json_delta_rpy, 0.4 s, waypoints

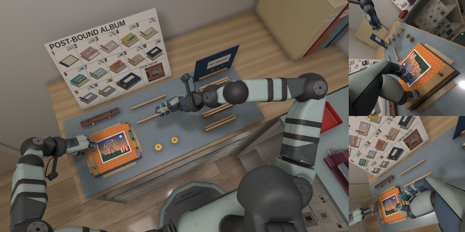R 462 35 206, 6 97 -23, 51 -23 -83, 17, tips 13 24 104, 18 54 106, 4 54 105, -11 55 103. L 465 325 85, -1 -2 -100, -9 100 -2, 28, tips 12 -19 104, 20 -60 105, 5 -60 105, -8 -34 52. Base. Camera 154 119 952, 33 -15 -93, -40 -92 1

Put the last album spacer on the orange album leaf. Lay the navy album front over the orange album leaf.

{"right": {"position": {"x": 33.8, "y": -111.6, "z": 16.3}, "rotation": {"roll": 2.7, "pitch": -16.7, "yaw": 3.0}, "grip": 0.22, "thumb": {"thumb_x": 0.1, "thumb_y": 0.0, "thumb_z": -0.4}, "index": {"index_x": 0.0, "index_y": -0.1, "index_z": 0.0}, "middle": {"middle_x": 0.0, "middle_y": -0.1, "middle_z": 0.0}}, "left": {"position": {"x": 45.8, "y": -25.5, "z": 4.6}, "rotation": {"roll": 0.4, "pitch": 0.2, "yaw": 28.2}, "grip": 0.36, "thumb": {"thumb_x": 0.1, "thumb_y": 0.5, "thumb_z": 0.0}, "index": {"index_x": 0.0, "index_y": -0.3, "index_z": 0.0}, "middle": {"middle_x": 0.0, "middle_y": 0.1, "middle_z": 0.0}, "ring": {"ring_x": 0.0, "ring_y": 0.2, "ring_z": 2.8}}, "base": {"forward": -0.2, "left": 0.2, "turn_left": 0.0}}
